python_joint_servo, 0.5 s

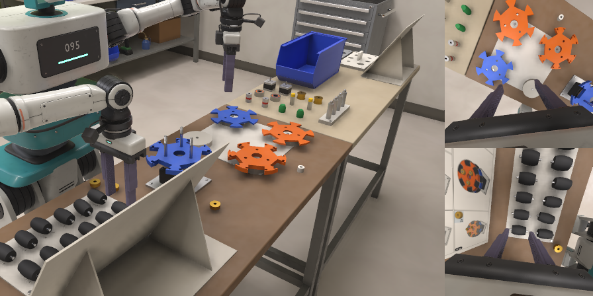R joints 90 39 -91 111 -90 90 -15, 415 -141 923, 0 0 -100, -100 6 0, 55. L joints 122 70 -105 105 -75 102 -112, 408 374 1053, 0 0 -100, 55 -84 0, 87. Torso joints 358. Base. Camera 1008 -764 1520, -41 78 -48, 87 49 6
right.servo_j([1.574, 0.678, -1.580, 1.934, -1.567, 1.566, -0.258])
right.gripper.move(0.055)
left.servo_j([2.128, 1.224, -1.830, 1.831, -1.317, 1.779, -1.955])
left.gripper.move(0.087)
torso.move(0.358)
base.move(0.000, 0.000, 0.000)

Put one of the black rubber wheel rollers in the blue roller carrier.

right.servo_j([1.536, 0.681, -1.601, 1.934, -1.612, 1.530, -0.255])
left.servo_j([2.129, 1.222, -1.830, 1.832, -1.317, 1.779, -1.954])
